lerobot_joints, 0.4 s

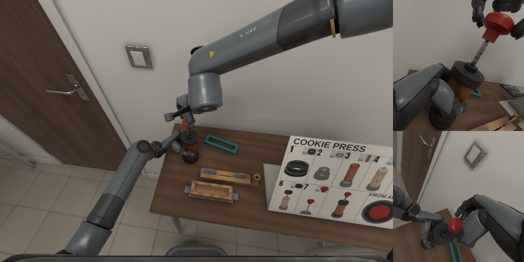R joints 117 41 -116 104 -107 38 -101, 514 30 244, 0 -2 -100, 93 37 -1, 43, tips 17 17 124, 26 76 124, 6 77 124, -13 40 67. L joints 0 13 -17 97 72 -46 6, 514 12 81, -14 -89 -44, -98 17 -4, 36, tips 17 -16 123, 25 -67 124, 6 -72 124, -14 -43 56. Torso joints 800. Base. Head 0 53. Camera 124 -1 697, 61 0 -79, 0 -100 0
{"right_j1.pos": 117.5, "right_j2.pos": 40.9, "right_j3.pos": -116.4, "right_j4.pos": 104.1, "right_j5.pos": -107.3, "right_j6.pos": 37.8, "right_j7.pos": -101.2, "right_grip.pos": 45, "right_thumb_x.pos": 16.8, "right_thumb_y.pos": 16.8, "right_thumb_z.pos": 123.6, "right_index_x.pos": 26.2, "right_index_y.pos": 76.0, "right_index_z.pos": 124.4, "right_middle_x.pos": 5.6, "right_middle_y.pos": 76.7, "right_middle_z.pos": 124.4, "right_ring_x.pos": -13.1, "right_ring_y.pos": 40.3, "right_ring_z.pos": 66.5, "left_j1.pos": 0.4, "left_j2.pos": 13.3, "left_j3.pos": -16.9, "left_j4.pos": 96.9, "left_j5.pos": 72.2, "left_j6.pos": -46.4, "left_j7.pos": 6.3, "left_grip.pos": 38, "left_thumb_x.pos": 16.8, "left_thumb_y.pos": -16.4, "left_thumb_z.pos": 123.0, "left_index_x.pos": 25.3, "left_index_y.pos": -66.6, "left_index_z.pos": 123.7, "left_middle_x.pos": 5.6, "left_middle_y.pos": -71.7, "left_middle_z.pos": 123.9, "left_ring_x.pos": -13.6, "left_ring_y.pos": -43.2, "left_ring_z.pos": 56.2, "t1.pos": 800.1, "forward.pos": 0.0, "left.pos": 0.0, "turn_left.pos": 0.0, "pan.pos": 0.0, "tilt.pos": 52.6}

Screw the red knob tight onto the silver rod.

{"right_j1.pos": 117.1, "right_j2.pos": 42.9, "right_j3.pos": -118.6, "right_j4.pos": 103.1, "right_j5.pos": -102.5, "right_j6.pos": 29.3, "right_j7.pos": -115.0, "right_grip.pos": 45, "right_thumb_x.pos": 16.6, "right_thumb_y.pos": 16.7, "right_thumb_z.pos": 123.6, "right_index_x.pos": 26.5, "right_index_y.pos": 76.0, "right_index_z.pos": 124.3, "right_middle_x.pos": 5.6, "right_middle_y.pos": 76.7, "right_middle_z.pos": 124.4, "right_ring_x.pos": -13.2, "right_ring_y.pos": 40.2, "right_ring_z.pos": 66.6, "left_j1.pos": 0.5, "left_j2.pos": 13.2, "left_j3.pos": -16.9, "left_j4.pos": 96.6, "left_j5.pos": 72.5, "left_j6.pos": -46.4, "left_j7.pos": 6.1, "left_grip.pos": 22, "left_thumb_x.pos": 18.1, "left_thumb_y.pos": -51.4, "left_thumb_z.pos": 113.0, "left_index_x.pos": 25.3, "left_index_y.pos": -53.6, "left_index_z.pos": 119.7, "left_middle_x.pos": 4.6, "left_middle_y.pos": -52.6, "left_middle_z.pos": 116.1, "left_ring_x.pos": -13.5, "left_ring_y.pos": -42.8, "left_ring_z.pos": 56.1, "t1.pos": 801.0, "forward.pos": 0.0, "left.pos": 0.0, "turn_left.pos": 0.0, "pan.pos": 0.0, "tilt.pos": 52.6}
